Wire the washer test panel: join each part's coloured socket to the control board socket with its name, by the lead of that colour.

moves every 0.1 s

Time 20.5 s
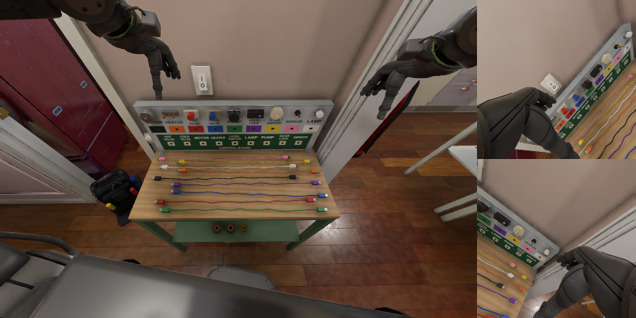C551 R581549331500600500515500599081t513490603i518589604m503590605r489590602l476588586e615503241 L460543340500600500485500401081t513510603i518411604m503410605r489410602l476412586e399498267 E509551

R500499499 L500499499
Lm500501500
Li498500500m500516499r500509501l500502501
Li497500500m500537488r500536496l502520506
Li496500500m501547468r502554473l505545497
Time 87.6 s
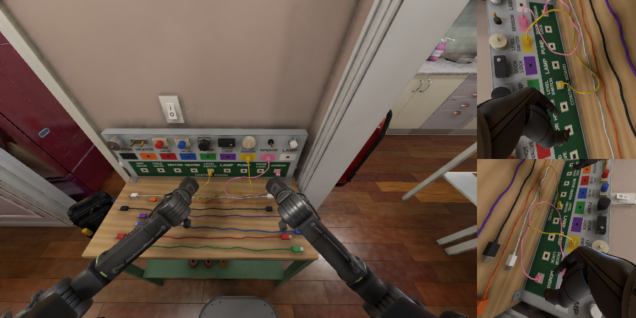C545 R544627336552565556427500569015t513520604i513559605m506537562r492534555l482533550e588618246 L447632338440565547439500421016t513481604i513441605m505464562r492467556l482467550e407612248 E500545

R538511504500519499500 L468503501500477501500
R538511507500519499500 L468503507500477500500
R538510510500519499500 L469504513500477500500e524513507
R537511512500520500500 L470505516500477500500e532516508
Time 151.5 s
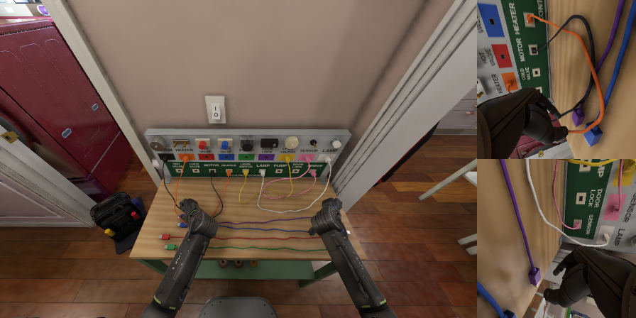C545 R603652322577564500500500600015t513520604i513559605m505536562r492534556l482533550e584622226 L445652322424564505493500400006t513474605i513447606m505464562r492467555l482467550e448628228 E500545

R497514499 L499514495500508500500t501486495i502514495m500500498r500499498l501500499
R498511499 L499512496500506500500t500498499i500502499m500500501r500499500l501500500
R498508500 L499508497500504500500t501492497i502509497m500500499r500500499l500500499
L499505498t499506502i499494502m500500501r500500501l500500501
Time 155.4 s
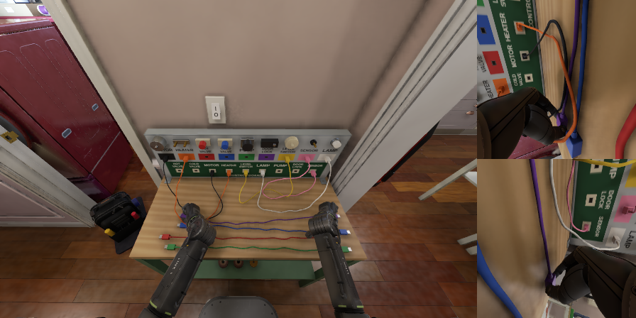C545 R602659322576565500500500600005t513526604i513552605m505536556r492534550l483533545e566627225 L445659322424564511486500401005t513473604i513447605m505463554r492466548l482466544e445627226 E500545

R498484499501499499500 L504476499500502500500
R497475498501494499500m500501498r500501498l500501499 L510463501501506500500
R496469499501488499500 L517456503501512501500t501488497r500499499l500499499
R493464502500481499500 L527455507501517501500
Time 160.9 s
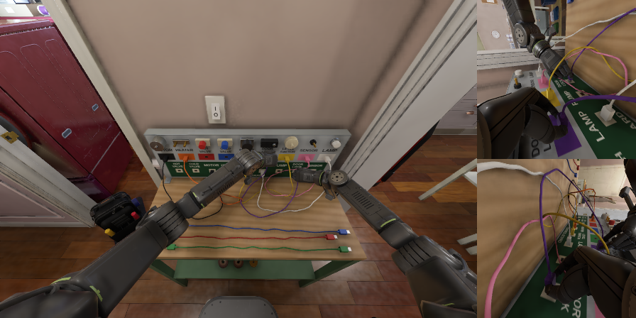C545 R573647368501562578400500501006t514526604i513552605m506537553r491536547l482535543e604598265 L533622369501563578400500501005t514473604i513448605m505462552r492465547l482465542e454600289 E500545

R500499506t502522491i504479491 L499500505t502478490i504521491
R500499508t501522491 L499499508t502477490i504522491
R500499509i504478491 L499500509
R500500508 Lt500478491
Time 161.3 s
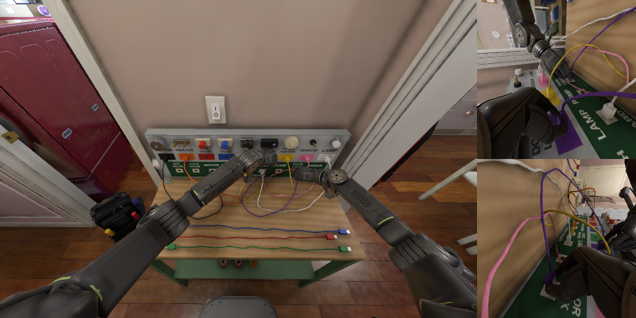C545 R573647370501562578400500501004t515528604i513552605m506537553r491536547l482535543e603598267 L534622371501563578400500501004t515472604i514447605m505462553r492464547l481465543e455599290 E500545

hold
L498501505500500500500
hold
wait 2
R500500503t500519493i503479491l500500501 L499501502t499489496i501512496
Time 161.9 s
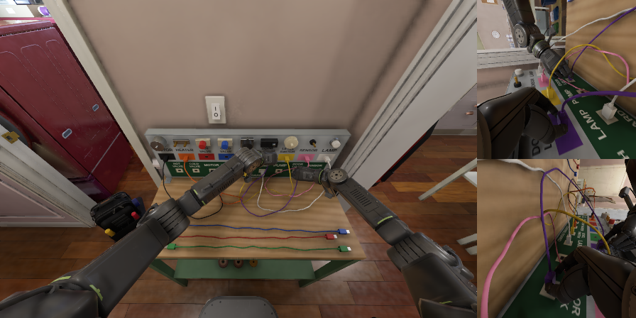C545 R573647371501562578400500501004t515528603i514552605m506537553r491536547l482535543e603598268 L534622371501563578400500501004t515472604i514447605m505462553r492464547l481465543e455599291 E500545

R500500500t499509497i501489496m500499504r500500503l501498502 L499501500t500501500i500501500
Rt498498500i500500499m500499508r500498507l501499504 L498501499i500499500
R500500499t498494501i500504500m500500506l501498506 L498501498t500501500i500498500
R499500494500500500500t497494501i499504500m500500503r500499503l500499506e505497496 L499501492t500501500i500498500
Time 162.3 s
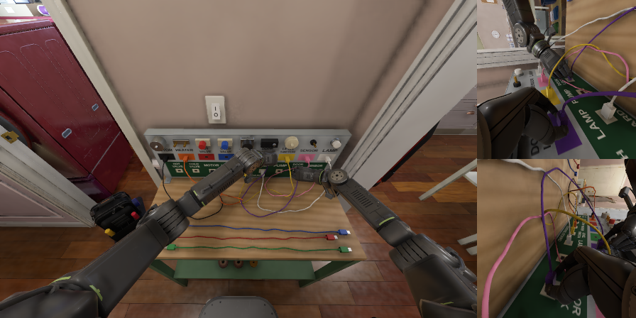C545 R573647369501562578400500502007t514526604i513555605m506536559r491534553l482533546e603598266 L533622370501563578400500501008t515474604i513445605m505462553r492464547l481465543e454599289 E500545

R499500486498499500500t497494501m500500502r500500502e509496493 L499500485499500500500
R499500481t499498500r500500502l500500503e512495490 L499500480t500501500i500499500
R499500480497499500500e510496490 L499499479i501500500
R499500485t501501500i500499500m500500502l501500500 L499500485
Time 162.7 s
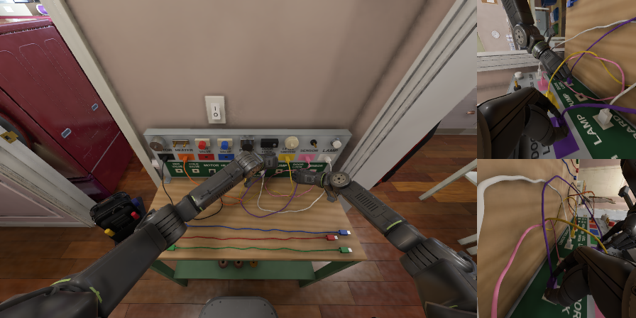C545 R573647364501564577400500501013t512521604i512557605m506536561r491534555l482533551e607596262 L533623365501564577400500501009t515475604i513444605m505462553r492464547l481465543e452602286 E500545

L500500492t500502500i500501500m500501503r500501502l500501502
Rl500500499 Lt499502500i499500500m500501505r500502503
Li499499500m500501506r500502506l501502504
Lt498501500i499499500m500500505l500501503
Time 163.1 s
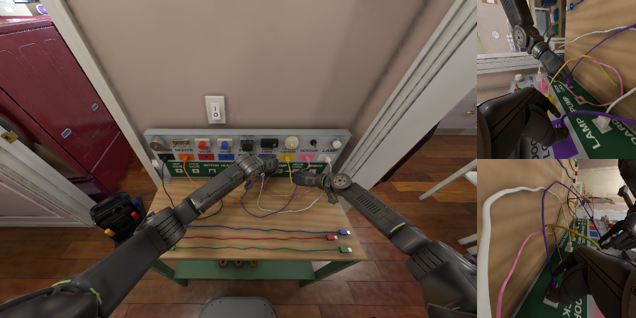C545 R573648362500565576400500500012t513522605i512557605m506536562r491534555l482533550e608596261 L534623363501564577400500501010t514477604i513444605m505464558r492466550l481466546e452603285 E500545

L499499498500499500500m500500504
Lm500500502r500500502l500500501
L499499499m500500502r500500502l501500501
L499499499500500500500r500500502l501501502
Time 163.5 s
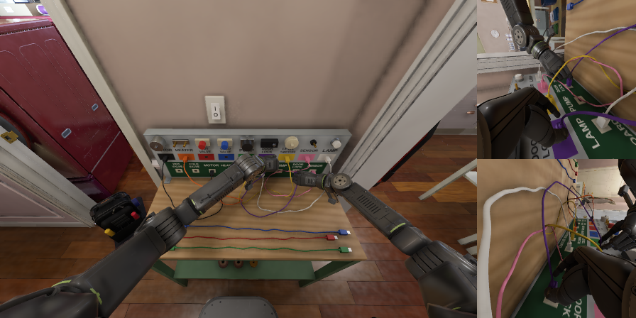C545 R573647362500565576400500500012t513522605i512556605m506536563r491534555l482533550e608596261 L533623363500564577400500500011t513477604i513443605m506464562r492466554l482467548e452603285 E500545

R499499500t500505500i500496500 L499499500t500496500i500505500
R500499501 L499499500
R500499501t500505500i501496500 L499499501500501500500i500505500l500500501
R500499501t500505500i501496500 Lt500497501i501506500
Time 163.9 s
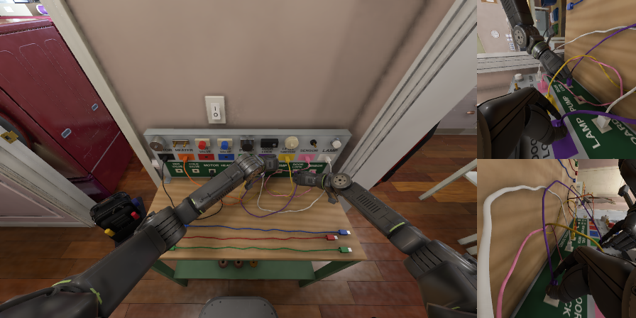C545 R573648363500565576400500500005t513527605i513553605m506536563r491534555l482533550e608596261 L534623363501564577400500501005t513474604i513448606m506464562r492466555l482467550e452603286 E500545

R499499501t500504500i501496500 L499499501t500497500i501505500
R499498501t500505500i500496500 Lt500496500i501506500
R499498501t500505500i500496500 L500499501t500495500i501506500
R499498502t500505500i500495500 L500498502i501505499
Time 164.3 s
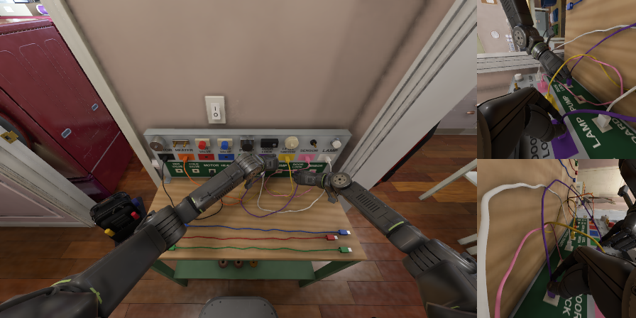C545 R573647364500565576400500500000t513532605i513549606m506536563r491534555l482533550e607596262 L534623364501564577400500501000t513470605i514454606m506464562r492466555l482467550e452603286 E500545

R499499503t500505500i500499500 L499498504t500495499i501506498
R499499506t500508497i501492497m500500499 L499499507t501481492i503520491m500500498r500500498l500500498
R499499509t501520491i504479491m500500498r500500498l501500498 L499499509t503470485i506530483m500500497l501500498
R499500512t503530483i507469483m500500497 L498500512t503468483i506533480r500500497
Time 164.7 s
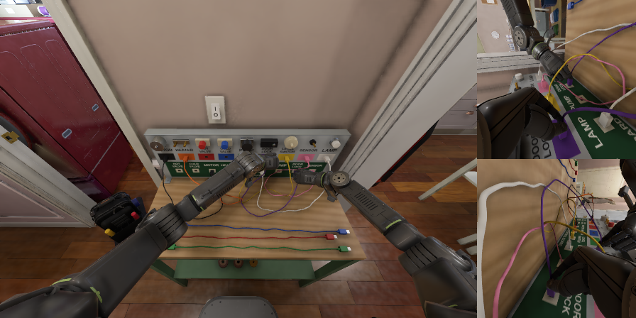C545 R573647366500565576400500500000t515534605i513549606m506536561r491534554l482533549e606596265 L534623366501564577400500501000t515469605i514455606m506464560r492466554l482467548e453602288 E500545

R500500515t502532482i507467481r500500497 L498501514m500500497l501500498
R500501517t502532482m500500497l501500498 L497503517m500500497r500500498
R500501516r500500498 L497503517r500500498l500500498
Rm500500497r500500498l501500498 Lt502468483m500500497r500500498l500500498
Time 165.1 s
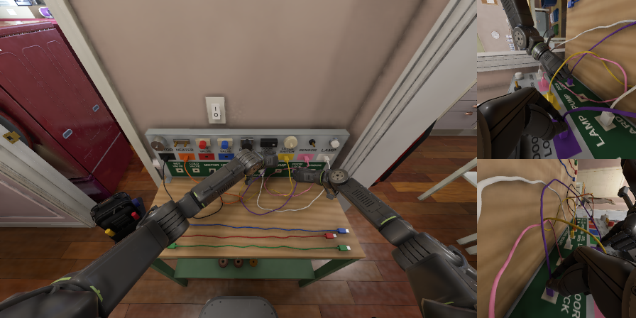C545 R573647369500565576400500500000t516534605i514548606m506536558r491534552l483533547e604597269 L534623369501564577400500502000t516470605i515456606m506464557r492466551l482467546e454600291 E500545

hold
R500503513m500500497r500500498l500500498 L498503513500499500500i506533479m500500497r500500498l500499498
hold
Rm500500497r500500498l500500498
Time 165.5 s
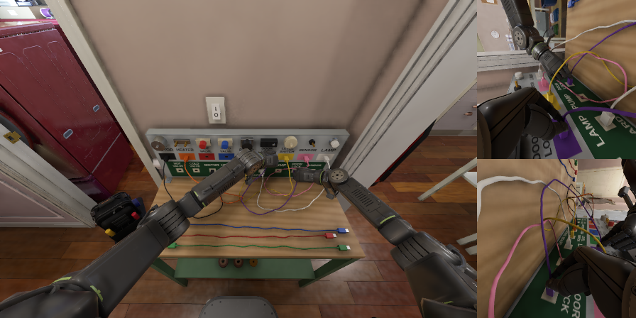C545 R573647369500565576400500500000t516533605i514548606m506536555r492533550l482533545e604597270 L534623370501565576400500501000t516470605i515456606m506463554r492466549l482466544e455600292 E500545

R500503512t501532482 L497503512i505532480m500499499r500500499l500500499
R500503507t500522489i504477488m500500501r500501500l500500501 L497503506t499476489i503522488m500500501r500500501l500500501
R500502500t497503497i500495497m500500505r500500502l500500503 L497502499t498495497i500502497m500500505r500500502
R500498495t497488499i499509499m499501506r500501504 L497500490t496509500i498487500m500500507r500500505l500501505
R500493490501502500500t497486500i499511500m499500506r500500504l500501504 L497496481500499500500t497512500i498485499m500499506l500500503
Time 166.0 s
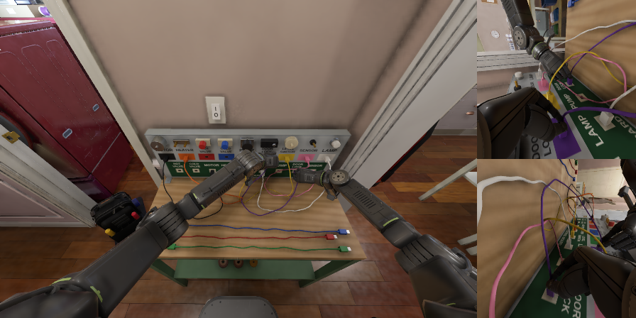C545 R573647366500565576400500500000t515532604i514549605m506536558r492534551l482533547e606596265 L534623366501564576400500501000t515470604i514452605m506463558r492466551l482467546e454601288 E500545

R499485482500506500500t497484500i499513500r500500503 L497491467500495500500t497513500i498485499m500500505r500500503l500500503
R498478473500511499500t498491500m500500503l500500501 L496486455500490500500t499506500i499493500m500500502r500500502
R498474468500516499500t499498500i499502500r500500502l500500501 L488487451501485500500i500499500l500500501
R496475468500518500500i500499500 L478492454500481500500l500500501
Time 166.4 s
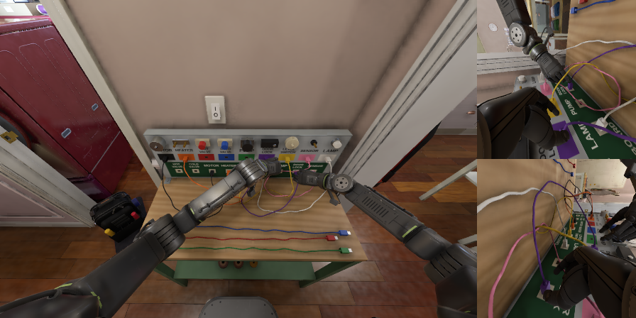C545 R574642359509565576401502511019t512518604i513561605m505537562r492534554l482533549e614590257 L532620354494564576400500492017t512481604i513439605m506463562r492467555l482467549e452608281 E500545

R496477469501520502500e516493470 L467499461500478500500t500499500i500502500m500500501
R498478468501521502500t500501500i500498500 L460504465500476500500l501501501
R504480467501524501500 L455506469500476500500
R510482465501525500500 L452508470500476500500
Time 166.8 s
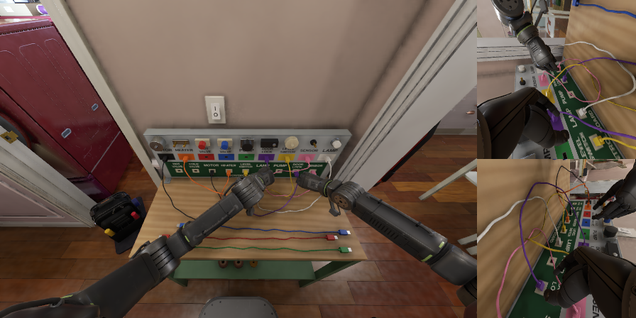C545 R573635348525565572405500533016t512519604i513559605m505537562r492534555l482533550e618590246 L520620342476565572405500468016t512480604i513441605m506463563r492467555l482467550e448616269 E500545

R515487465501526500500 L450509473500476500500
R518491465501525499500 L450511474500475501500
R520496466500525499500 L449512476500475501500
R521499467500525499500 L449512477500475501500e491512465
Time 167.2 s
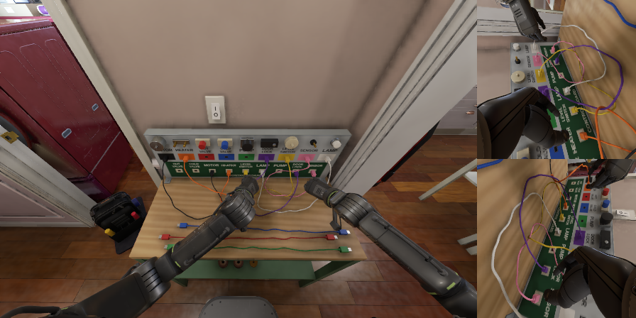C545 R579631337544564563418500557016t512519604i513559605m505537562r492534555l482533550e615597232 L504623333457565563417500444015t512480604i513441605m506463563r492467555l483468550e444622258 E500545

R522501467500525500500 L448513478500475501500e497513458
R523503467500525499500 L448514479500475501500e504513452
R524505467500525499500 L448514480500476501500e508512451
R524507468499525499500 L448515481500476501500e511509452
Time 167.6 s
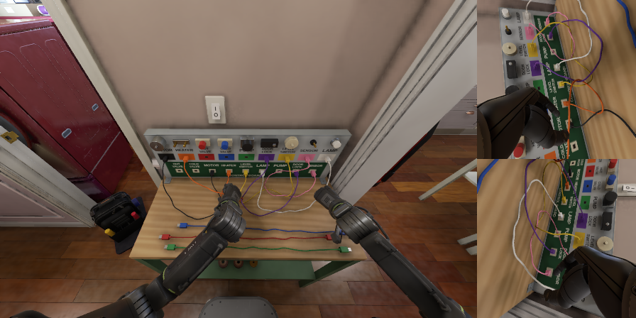C545 R587631326559564549437499577016t512519604i513559605m505537562r492534555l482533550e609604221 L487628326442565549436500423015t512480604i513441605m506463563r492467555l483468550e443626244 E500545

R524509469499525500500 L448515482500476501500e518506450
R524511470499525500500 L447516483500475501500e528503449
R524514471499525499500 L447517484500475501500e530500453
R524516472499525499500 L447518484500475501500e521498464
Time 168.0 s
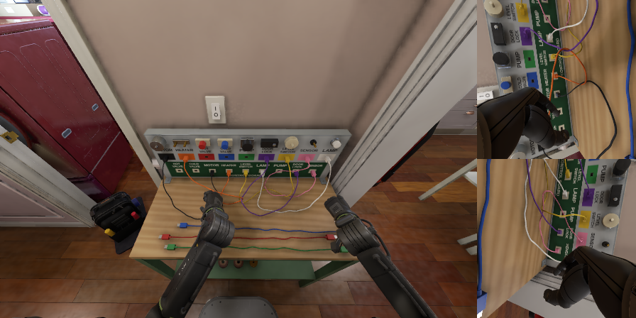C545 R596634316570565531460499592016t512519604i513559605m505537562r492534555l482533550e601609212 L469633321431565531459500409015t512480604i513441605m506463563r492467555l483468550e450628228 E500545

R523519474499525499500 L447520484500476501500e509498475
R522522476499525500500 L448522485500476501500e506498482
R517526482499523500500 L455526488500478501500e502499490
R511528488499521500500 L465529491500480501500e503499496
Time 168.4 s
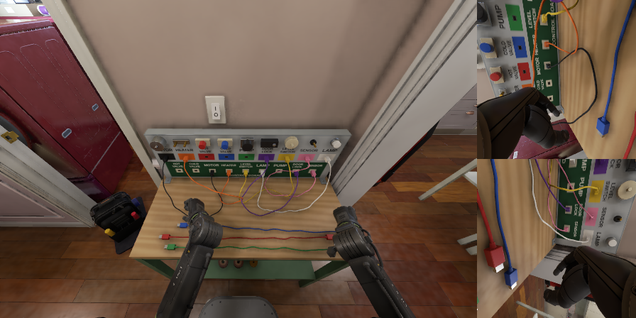C545 R604641308576565511487499599016t512519604i513559605m505537562r492534555l482533550e591615208 L452640315425565512485500401015t512480604i513441605m506463563r492467555l483468550e453627221 E500545

R505526494499515500500 L479528494500485500500e502500500
R501520498499509500500 L489524497500490500500
R499512499 L496515499
R499506499500502500500
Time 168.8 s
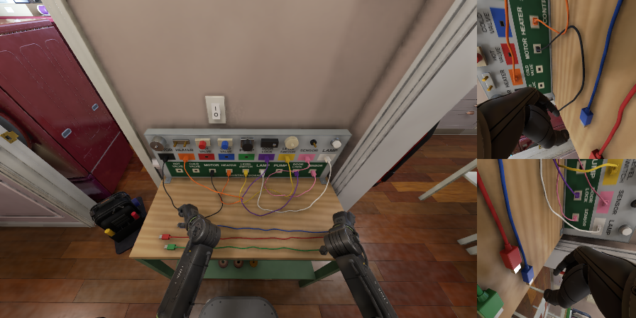C545 R605648306576565499500500600016t512519604i513559605m505537562r492534555l482533550e584619209 L447648314424564501499500400015t512480604i513441605m506463563r492467555l483468550e453627220 E500545

L500502499
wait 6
L499500500
hold
hold
hold
